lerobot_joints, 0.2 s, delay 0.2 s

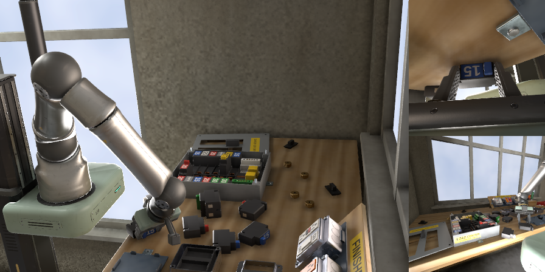R joints 56 46 39 125 -14 56 -143, 306 -57 19, -49 42 -77, -66 -75 0, 49. Torso joints 549. Camera 779 -1079 703, -26 90 -36, 97 25 -7
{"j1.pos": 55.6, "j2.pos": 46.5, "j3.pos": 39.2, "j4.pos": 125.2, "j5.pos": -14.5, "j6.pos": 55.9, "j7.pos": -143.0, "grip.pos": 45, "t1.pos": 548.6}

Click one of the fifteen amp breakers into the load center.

{"j1.pos": 53.8, "j2.pos": 43.9, "j3.pos": 39.5, "j4.pos": 125.4, "j5.pos": -12.5, "j6.pos": 57.5, "j7.pos": -139.1, "grip.pos": 36, "t1.pos": 548.7}
